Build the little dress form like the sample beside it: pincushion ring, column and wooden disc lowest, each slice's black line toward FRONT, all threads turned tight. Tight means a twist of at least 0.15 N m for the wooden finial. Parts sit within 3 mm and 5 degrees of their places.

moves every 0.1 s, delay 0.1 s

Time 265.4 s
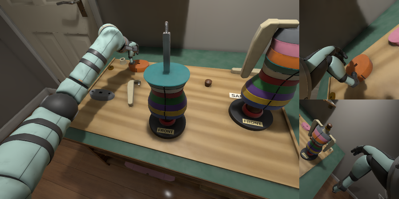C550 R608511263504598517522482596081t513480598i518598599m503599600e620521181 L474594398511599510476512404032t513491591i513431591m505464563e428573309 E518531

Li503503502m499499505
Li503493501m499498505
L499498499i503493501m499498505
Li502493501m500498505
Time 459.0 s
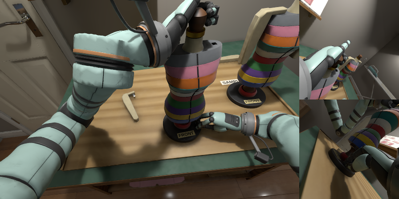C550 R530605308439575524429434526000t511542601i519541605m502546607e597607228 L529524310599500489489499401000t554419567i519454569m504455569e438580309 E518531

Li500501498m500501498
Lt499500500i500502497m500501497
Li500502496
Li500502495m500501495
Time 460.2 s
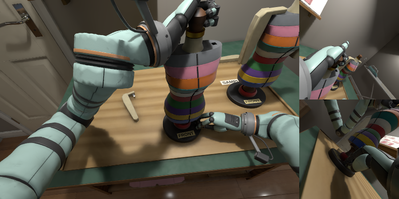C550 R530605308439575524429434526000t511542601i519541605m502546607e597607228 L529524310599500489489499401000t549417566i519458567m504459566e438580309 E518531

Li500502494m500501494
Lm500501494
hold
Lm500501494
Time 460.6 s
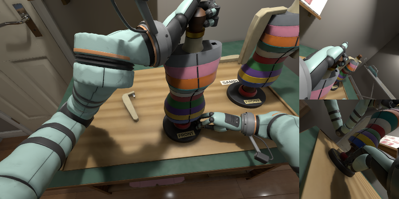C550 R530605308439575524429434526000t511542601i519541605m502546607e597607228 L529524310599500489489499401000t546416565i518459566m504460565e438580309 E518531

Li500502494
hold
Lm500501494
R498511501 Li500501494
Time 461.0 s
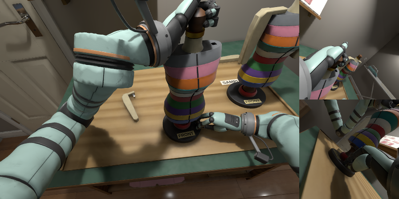C550 R530605308439575524429434526000t511542601i519541605m502546607e597607228 L529524310599500489489499401000t546416565i518460566m504461565e438580309 E518531

Lm500501493
hold
L499500499500500500500i500501494
L498500498501505500500
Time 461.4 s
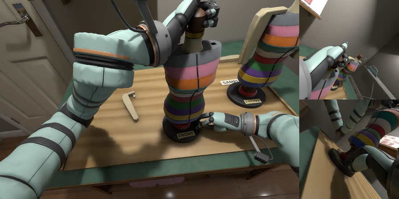C550 R530605308439575524429434526000t511542601i519541605m502546607e597607228 L529524310599500489489499401000t546416565i518461566m504462564e438580309 E518531

L497500496501511501500m500500493
L497500496500513500500i500501494
L496500496500514500500
L496500496500514500500m500500493
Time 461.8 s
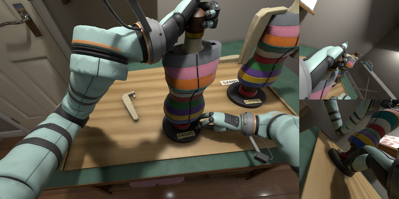C550 R530605308439575524429434526000t511542601i519541605m502546607e597607228 L528524308597500475475500403000t546416565i518461565m504463564e433580308 E518531

L496500496500514500500
L495500497500514500500
L495500497500514500500
L495500497500515500500i500501493
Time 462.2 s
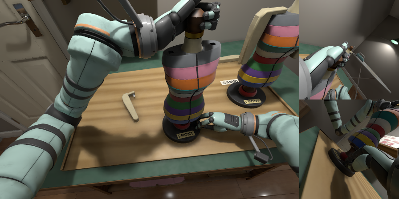C550 R530605308439575524429434526000t511542601i519542605m502547607e597607228 L527524306589500455455500411000t546416565i518461565m504463564e428579308 E518531

L495500498500515500500
L495500498500514500500e501503499
L494500499500514500500
L494500499500515500500
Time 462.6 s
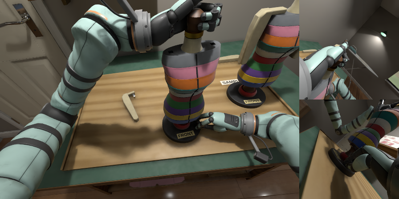C550 R530605308439575524429434526000t511542601i519542605m502547607e597608229 L525524304578500437437500422000t546416565i518462565m504463564e426579308 E518531

L494499500500515499500
L494500500500515499500
L495500501500515500500m500500493
L495500501500515501500
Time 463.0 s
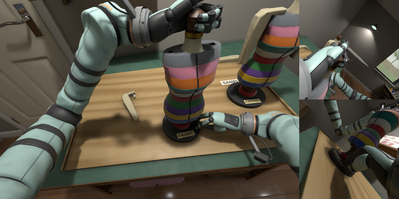C550 R530605308439575524429434526000t511542601i519542605m502547607e597608229 L523524302563500422422500437000t546416565i518462565m504464563e429580308 E518531

R499512501 L495500501500516500500
L495500502501516500500
L495500502501515500500
L497500502500510500500
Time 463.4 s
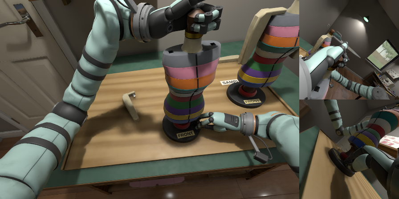C550 R530605308439575524429434526000t511542601i519542605m502547607e597608229 L520524302545500411411500455000t546416565i518462565m504464563e434579309 E518531

Ri498492497
L499500503500502500500m500499493
hold
hold
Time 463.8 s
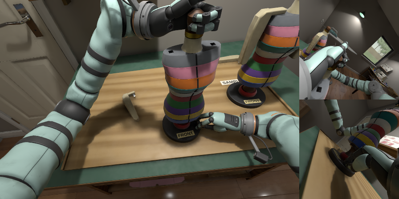C550 R530605308439575524429434526000t511542601i519542605m502547608e597608229 L519524301538500407407500462000t546416565i518462565m504465561e436578310 E518531

L500500503i500500496m500499496
L500500504t504501501i500496504m500494508
Lt506502501i501487512m500484517
Lt507503501i501484514m500483518
Li501485510m500484515
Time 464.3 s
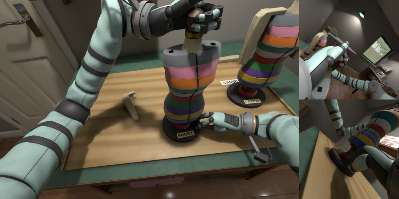C550 R530605308439575524429434526000t511542601i519542605m502547607e597608229 L519524302537500407407500463000t549417566i518458571m504460570e436578310 E518531

Li500492505m500490509
Li500498501
Lm500498501
hold
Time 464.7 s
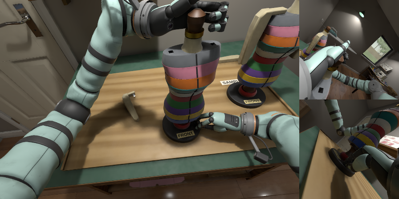C550 R530605308439575524429434526000t511542601i519542605m502547607e597608229 L519524302537500407407500463000t553419567i519444581m504444585e436578310 E518531

hold
L502500502500496500500
L503500503500491500500
L503500503499486500500
L504499503499482500500
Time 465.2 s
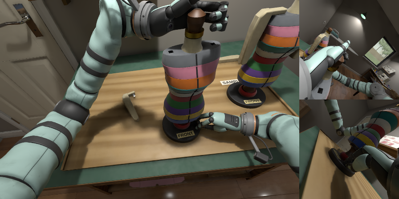C550 R530605308439575524429434526000t511542601i519542605m502547607e597608229 L520524302543500410410500457000t553419567i519445580m504444585e435578309 E518531

L505500503500479500500e483502497
L506500504500477501500e482499497
L506500505500476501500e482494498
L506500505500476500500e486493499
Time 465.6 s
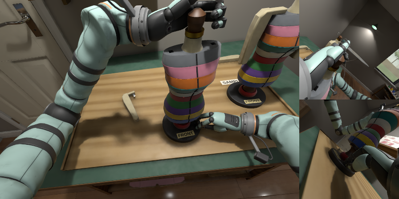C550 R530605308439575524429434526000t511542601i519542605m502547607e597608229 L523524304565500424424500435000t553419567i519445580m504444585e427578308 E518531

L505500505500476500500e494496501
L505500505500476500500
L504500506500477500500
L503499507500478500500
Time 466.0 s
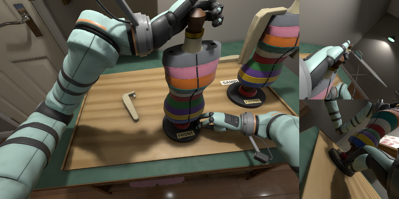C550 R530605308439575524429434526000t511542601i519542605m502547607e597608229 L526525307590501456456500410000t553419567i519445580m504444585e424576309 E518531

L503499506500481500500
L503499503500485500500
L503499502500489500500
L503499501500492500500
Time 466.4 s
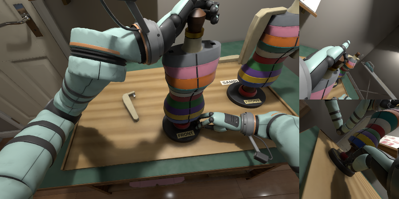C550 R530605308439575524429434526000t511542601i519542605m502547607e597608229 L528524309598500482482500402000t553419567i519445580m504444585e430576310 E518531

hold
hold
hold
Li500507492m500507491
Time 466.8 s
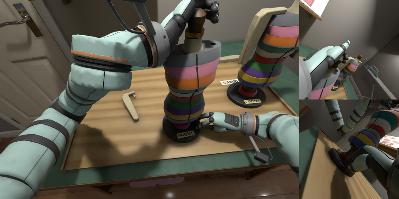C550 R530605308439575524429434526000t511542601i519542605m502547607e597608229 L528524310599500489489500401000t553419567i519445580m504444585e434576310 E518531

hold
Li500506492m500507491
Li500505491m500506490
Li500505491m500506490
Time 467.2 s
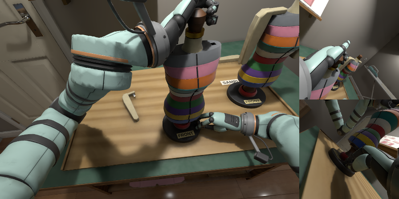C550 R530605308439575524429434526000t511542601i519542605m502547607e597608229 L528524310599500489489500401000t553419567i519452572m504451576e433576310 E518531

Li500499501m500506490
Li500500499m500500499
Lt499500500i500501498m500501498
Lt498499500m500501497
Lt497498500i500502496
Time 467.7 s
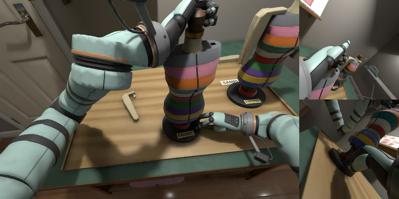C550 R530605308439575524429434526000t511542601i519542605m502547607e597608229 L528524310599500489489500401000t553419567i519454569m504456569e434576310 E518531

L500500500t496498499i500502495m500502495
Lt496498499i500502495m500501495
Li500502495m500502494
Lt497499500i500502495
hold
Li500502495m500501494
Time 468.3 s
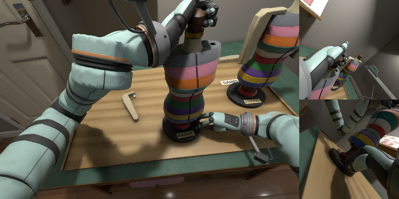C550 R530605308439575524429434526000t511542601i519542605m502547607e597608228 L528524310599501489489500401000t547416566i519456568m504459566e434576310 E518531

Lm500501494
hold
Li500502495m500501494
Lm500501494
hold
Lm500501494
hold
Lm500501494
hold
Lm500501494
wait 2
Lm500501494
hold
L499500499500503500500
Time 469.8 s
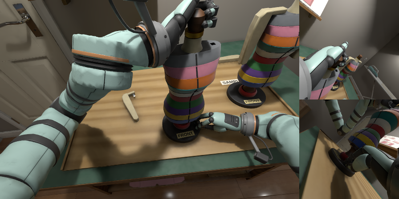C550 R530605308439575524429434526000t511542601i519542605m502547607e597608228 L528524310599500489489500401000t546416566i519457567m504461565e434576310 E518531

L498501497500509500500m500501493
L497501496499513500500
L497501496499514500500
L497501497500515499500
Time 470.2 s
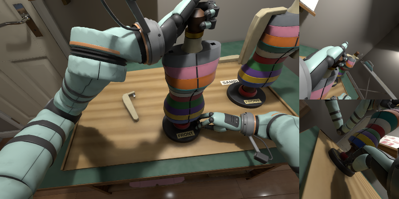C550 R530605308439575524429434526000t511542601i519542605m502547607e597608229 L528524308597501476476500403000t546416566i519457567m504463563e430576310 E518531

L497500497500515499500m500500494
L497500497499515499500
L496500497499515500500
L496500497499515500500i500502494m500500494
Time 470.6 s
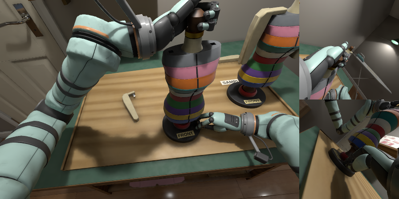C550 R530605308439575524429434526000t511542601i519542605m502547607e597608228 L527524306590500456456500410000t546416566i519457567m504463562e424575309 E518531

L496500498499515499500
L496500498500516499500
L496500498500516500500m500500494
L496500499499515500500m500500494
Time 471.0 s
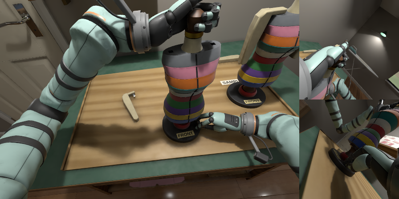C550 R530605308439575524429434526000t511542601i519542605m502547607e597608229 L525524304578501437437500422000t546416566i519457567m504464562e421574309 E518531

L495500499499515500500
L495500499500515499500m500500494
L495499499500515499500m500500494
L494500499499515500500
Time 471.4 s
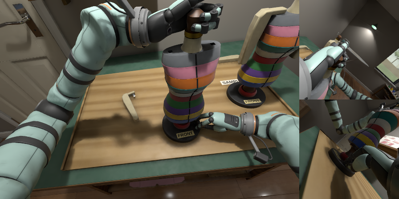C550 R530605308439575524429434526000t511543601i519542605m502547607e597608229 L523524302563500422422500437000t546416566i519457567m504465561e424575309 E518531

L494499500499516500500m500500493
L494499500500516500500
L494499500500515499500
L495499501500511499500i500502494m500499494
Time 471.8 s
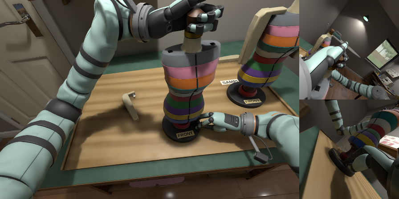C550 R530605308439575524429434526000t511543601i519542606m502547607e597608228 L520524301544500410410500456000t546416566i519457567m504466559e430576310 E518531

L497499501500506500500m500499494
hold
Lm500499493
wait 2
L498499502i500501496m500498497
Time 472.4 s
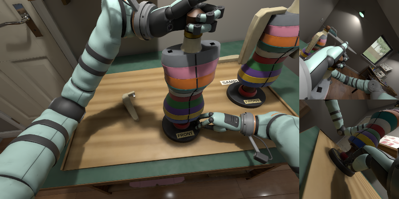C550 R530605308439575524429434526000t511543601i519542606m502547608e597608228 L519524301537500407407500463000t546416566i519457567m504467558e432576310 E518531

Lt503501500i500498503m500494510
Lt507503501i500493509m500484521
L499499502t507503501i500490511m500480523
Li500490509m500483516
Lm500490507
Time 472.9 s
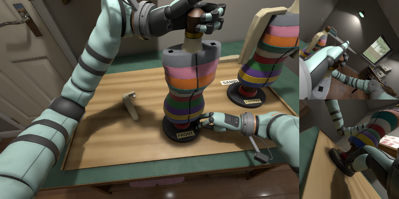C550 R530605308439575524429434526000t511543601i519542606m502547607e597608228 L519524302536500407407500464000t552418567i519451576m504455578e433576310 E518531

Lm500495502
hold
hold
L502500502500496500500
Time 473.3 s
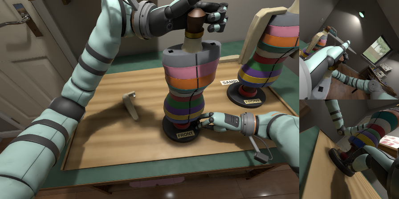C550 R530605308439575524429434526000t511543601i519542606m502547607e597608228 L519524302537500407407500463000t553419567i519445581m504445584e433576310 E518531

L503499503500491500500i500501500
L504499503500486500500
L505500504500482500500
L506500504500478501500e480498497
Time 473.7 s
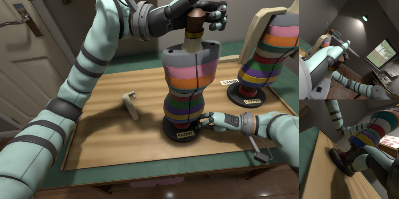C550 R530605308439575524429434526000t511543601i519542606m502547607e597608228 L520524302545500411411500455000t553419567i519445581m504444585e429576310 E518531

L506500504500476501500
L506500505500476500500
L505500505500476500500e482486499
L505500505500476500500e493492500
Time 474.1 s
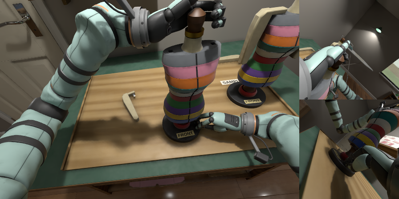C550 R530605308439575524429434526000t511543601i519542606m502547607e597608229 L524524305575501434434500425000t553419567i519446581m504444585e420572309 E518531

L505500506500476500500e505500501
L504499507500477500500
L504499507500478500500
L504499505500481499500
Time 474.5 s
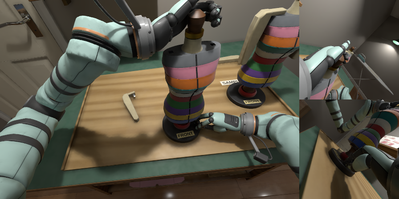C550 R530605308439575524429434526000t511543601i519542606m502547607e597608229 L527525308593501464464500407000t553419567i519446581m504444585e421571309 E518531

L503499503500485499500
L503500502499489500500
L502500501499492500500e516504502
L501499501500496500500
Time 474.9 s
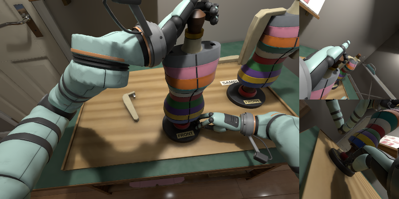C550 R530605308439575524429434526000t511543601i519542606m502547607e597608229 L528525310599500486486500401000t553419567i519446581m504444585e428572311 E518531

hold
hold
L501500500
Li500504495m500504495
Li500506492m500507491
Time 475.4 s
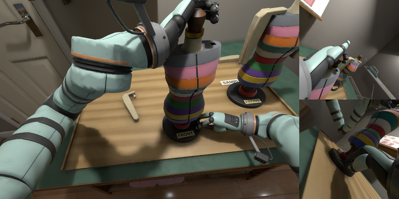C550 R530605308439575524429434526000t511543601i519542606m502547607e597608229 L528524310599500490490500401000t553419567i519446581m504444585e431573311 E518531

Li500506492m500507491
Li500505491m500506491
Li500505491m500506490
Li500499501m500506490
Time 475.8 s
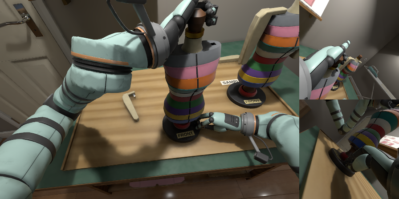C550 R530605308439575524429434526000t511543601i519542606m502547607e597608229 L528524310599500490490500401000t553419567i519453571m504452574e431573311 E518531

Li500499501m500504492
Li500501499m500500499
Lt499499500i500501498m500501498
Lt497499499i500501497
